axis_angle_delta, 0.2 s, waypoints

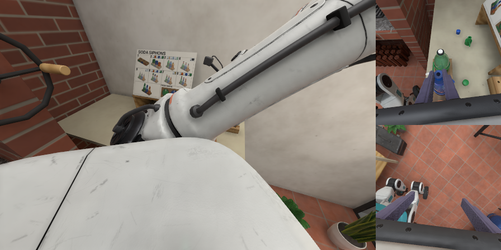R 264 -352 298, 0 0 -100, 0 -100 0, 128. L 171 513 242, -60 23 -77, 36 93 0, 21. Base. Head 79 38. Camera 86 84 531, 15 77 -62, 98 -19 0

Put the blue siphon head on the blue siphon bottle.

right position: 0.0 -0.1 0.0
left position: 0.0 0.0 0.0; rotation: 0.07 -1.00 0.03 0.4; gripper: 3.6
base: 0.0 0.0 0.0
